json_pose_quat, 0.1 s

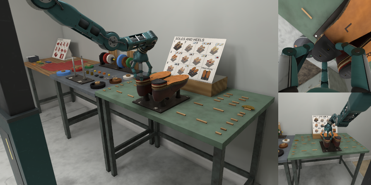R 593 -24 180, -1 0 -100, 20 -98 -1, 70, tips 0 -43 152, 37 22 152, -37 22 153. Base. Camera -317 -905 553, 66 66 -35, 69 -72 -6
{"arm": {"position": [0.593, -0.024, 0.180], "rotation": [0.002, -0.995, -0.102, 0.003], "gripper": 0.070, "thumb": [0.000, -0.043, 0.152], "index": [0.037, 0.022, 0.152], "middle": [-0.037, 0.022, 0.153]}, "base": [0.000, 0.000, 0.000]}

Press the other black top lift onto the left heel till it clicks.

{"arm": {"position": [0.593, -0.024, 0.183], "rotation": [0.002, -0.995, -0.102, 0.002], "gripper": 0.055, "thumb": [0.000, -0.042, 0.152], "index": [0.035, 0.021, 0.152], "middle": [-0.035, 0.021, 0.153]}}
